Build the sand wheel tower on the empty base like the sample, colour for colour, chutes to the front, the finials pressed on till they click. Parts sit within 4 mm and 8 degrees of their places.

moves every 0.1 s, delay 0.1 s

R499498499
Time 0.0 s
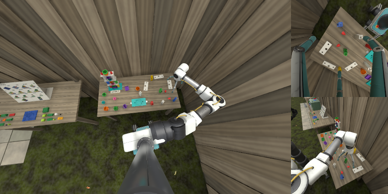C569 R577752383500600500403500477175t500404700i583548700m417548700e622675303

R492497499t500506500i495497500m505497500
R480495500t500512500i490494500m510494500
R477495500t500512500i490494500m510494500
R482496500t500511500i491495500m509495500
Rt500511500i490495500m510495500
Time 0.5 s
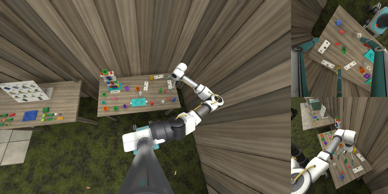C569 R571751383500600500403500477155t500416700i573542700m427542700e620677305

Rt500511500i490495500m510495500
Rt500511500i491495500m509495500
Rt500511500i491494500m509494500
Rt500511500i491494500m509494500
Rt500511500i490494500m510494500
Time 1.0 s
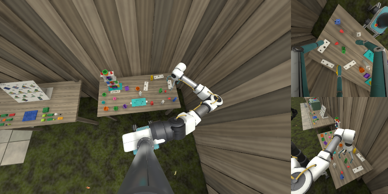C569 R570751383500600500403500477120t500434700i558533700m442533700e620678305

R499498498t500511500i490494500m510494500
R498497497t500511500i490494500m510494500
Rt500511500i490494500m510494500
Rt500505500i494497500m506497500
Rt500519497i477487496m523487496
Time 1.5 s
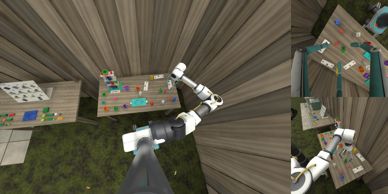C569 R570751383500600500403500477085t500452700i543524700m457524700e620678305

Rt500502500i497499500m503499500
Rt500513498i484491497m516491497
Rt500492502i509505502m491505502
Rt500495501i507504501m493504501
R499499499
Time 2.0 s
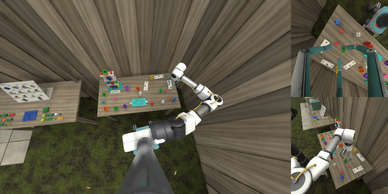C569 R570751383500600500403500477070t500457700i535520699m465520699e620678305

R499500500501500500500
R499502502502499500500
R499504505504499500500
R498506508506498501500
R497508511508498501500e504496495
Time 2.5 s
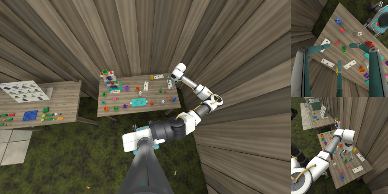C569 R570753385500600503403500476077t500455700i539523700m461523700e620678305

R497510514510496502500e505494494
R496511517511495502500e505494494
R495512519513494502500e505496493
R494513521515492503500e505495493
R492513521516491503500e507494490
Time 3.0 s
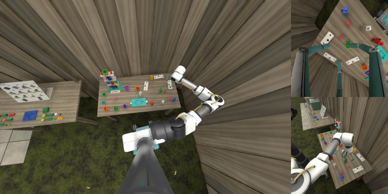C569 R569757392497599517405502470077t500455700i539523700m461523700e621676304

R491513520518489504500e507493490
R488512518519487504500e507493490
R485511515519484504500e508492488
R482511510520481504500e508493487
R482514504520478504500e507493488
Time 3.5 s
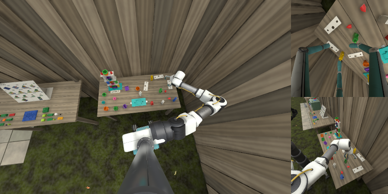C569 R564762402487591539411506455077t500455700i539523700m461523700e623674300

R479517499521476503500e507496487
R469511505522477505500e502502495
R449498518524480510500e494512507
R428483530523483515500e487520517
R409471531521482519500e479526527
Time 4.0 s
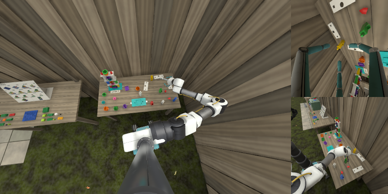C569 R549765408465574558427518434077t500455700i539523700m461523700e625674298

R396464522517480521500e475526531
R388462508513476521500e471523535
R386465492509473518500e468520537
R389474476505470514500e466517537
R396485462501468509500e463516537
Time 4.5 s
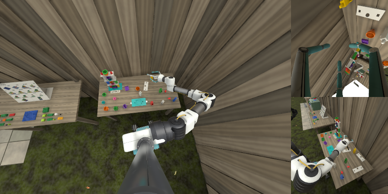C569 R504750414430547554446515417077t500455700i539523700m461523700e614683311

R406498451497467503500e462512536
R419511445494467496500e460509536
R435523442492468489500e459505535
R451533444491471483500e459502533
R468541450491474478500e459498531
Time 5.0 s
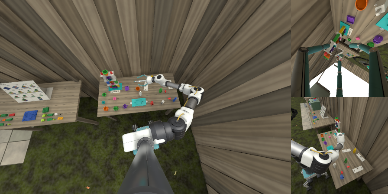C569 R468752391415550515488510401077t500455700i539523700m461523700e599688326

R484546458492478474500e460495529
R498548469494482470500e460493527
R509546479496486468500e462491525
R518542490498491467500e463489523
R525537500501494467500e466488520
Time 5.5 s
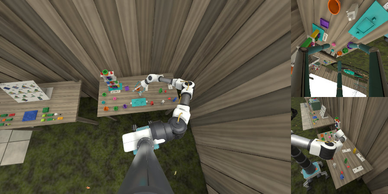C569 R466773375439578488517498401077t500455700i539523700m461523700e583686338

R529530509503497468500e467488518
R531523515505499470500e470489515
R531517518506501473500e473489513
R529511520507502476500e476489511
R526506521507503479500e477491510
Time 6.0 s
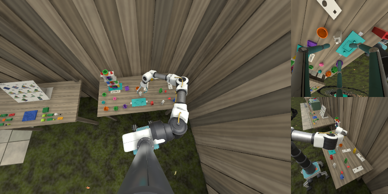C569 R481786380476597491518495402077t500455700i539523700m461523700e570681345

R522503519506503482500e481493507
R517500516506503486500e485494506
R513499512505502489500e489496504
R508499507
hold
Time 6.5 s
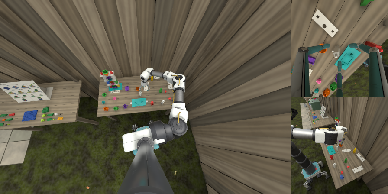C569 R491788388499600499513500401077t500455700i539523700m461523700e563677348

hold
hold
hold
B503502502
B513508507
B526517515
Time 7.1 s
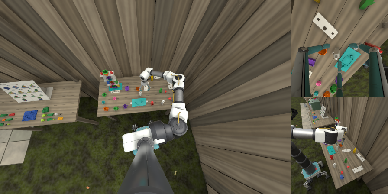C569 R492788388499600500513500401077t500455700i539523700m461523700e562677349

R496500501500500499500 B537526522
B544531526
B546532526
B543529525
B534523520
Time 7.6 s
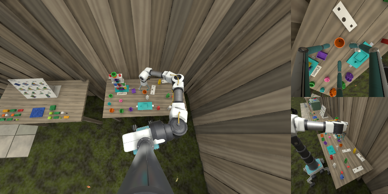C569 R490788388500600500513500401077t500455700i539523700m461523700e557677350

B522514513
B509505506
hold
hold
hold
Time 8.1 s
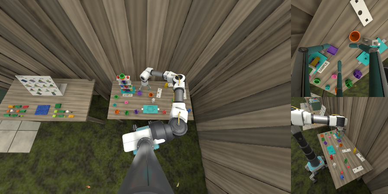C569 R495788388500600500513500401077t500455700i539523700m461523700e566677349

hold
hold
hold
hold
hold
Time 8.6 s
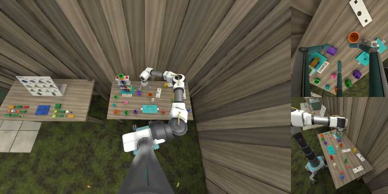C569 R492788388500600500513500401077t500455700i539523700m461523700e562677349

hold
R499499499
R496502499
R492507499
R484516499
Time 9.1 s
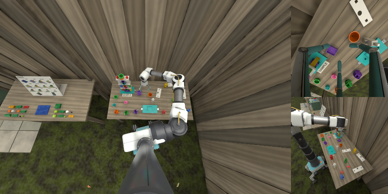C569 R491788388500600500513500401077t500455700i539523700m461523700e562677349

R476525500
R469533500
R464539500
R463542500
R464543499
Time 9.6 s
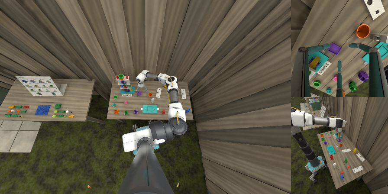C569 R479802389500600499513499401077t500455700i539523700m461523700e546688348

R471541499
R479536499
R488527499
R494518499
R498509499
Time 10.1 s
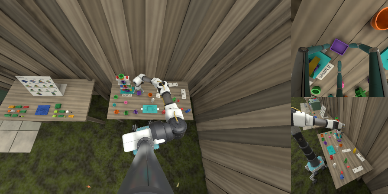C569 R471816389500600499513499401077t500455700i539523700m461523700e533698344

hold
hold
hold
R500503499
R500507500
R500514500
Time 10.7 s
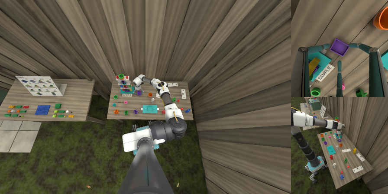C569 R471818389500600500513500401077t500455700i539523700m461523700e533698343

R501518501t500501500i499500500m501500500
R500518500t500505499i494496499m506496499
R500514499t500501500i499499500m501499500
R500507499
Rt500498500
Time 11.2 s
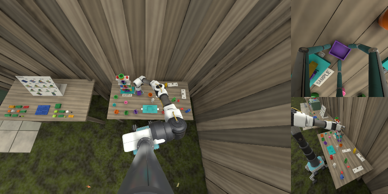C569 R472825390500600500513500401069t500459699i535520699m465520699e528703340

hold
Rt500503500i497499500m503499500
Rt500509500i492496500m508496500
Rt500502500i497498500m503498500
Rt500508498i490494498m510494498
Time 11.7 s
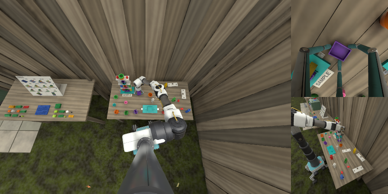C569 R472826390500600500513500401064t500462700i533520700m467519700e528704340

Rt500504499i495497499m505497499
Rt500511498i487493497m513493497
Rt500516497i479488495m521488495
Rt500517496i478487494m522487494
Rt500516497
R499495499
R499490499i478488494m522488494
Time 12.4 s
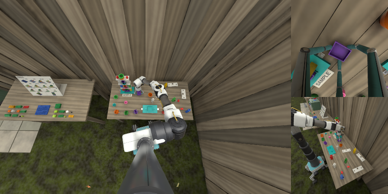C569 R472826390500600500513500401059t500465698i531518699m469518699e528704340

R500482499
R500477498
R500477499
R499481499
R499488499
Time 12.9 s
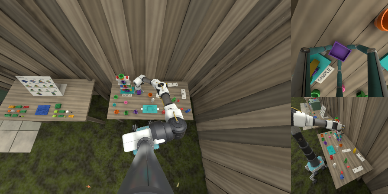C569 R472818390500600500513500401059t500465698i531518699m469518699e532699343

R499493499
hold
hold
hold
R502496494500496500500
R506492489500492500500
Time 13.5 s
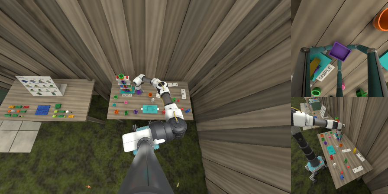C569 R471817390500600500513500401059t500465698i531518699m469518699e533698344

R513484479500484500500
R519478469500477500500i477489494m523489494
R526473458500470499500
R531472449500465499500
R534476444499462499500
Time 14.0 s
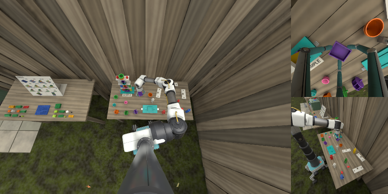C569 R478810379500600501541501409059t500466698i531519699m469519699e546692346

R536482441499461500500e548477500
R537490439499461500500
R538495438499461500500
R538499438499461499500
R537503439499461499500
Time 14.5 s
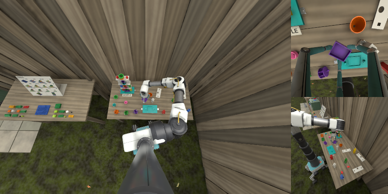C569 R493804356500600501583501444058t500466698i531519699m469519699e565682347

R535511442499462499500e523496493
R532519447499464499500
R525526457499470500500
R519529469499478500500
R511526481499487500500
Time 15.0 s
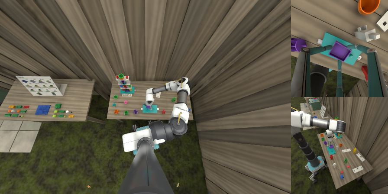C569 R506811334500600500600500491058t500466698i531519699m469519699e574682344

R505520489499493499500
R501511496
hold
hold
Rt500514497i476490494m524490494
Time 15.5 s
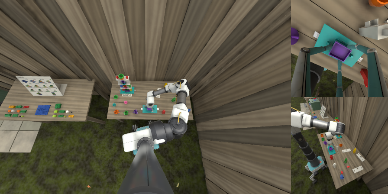C569 R509818331501600499600499500059t500466698i531519699m469519699e573686343

hold
R499499499
R499499499501500500500
hold
R500500498
R501501498
R502502498500501501500
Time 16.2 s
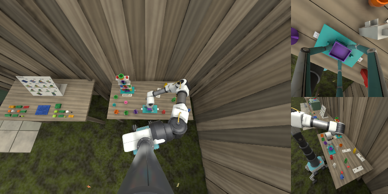C569 R509818331501600500600499500059t500466698i531519699m469519699e573686343

R502503499
R501504499501501501500
R500505499
R500506499
R499506499
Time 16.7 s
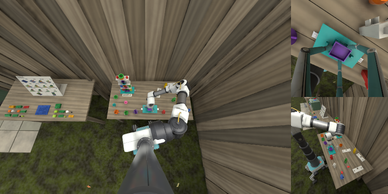C569 R509820331499600501600501499059t500466698i531519699m469519699e574687342

R499505499
R499505499
R499504499
R500503499
hold
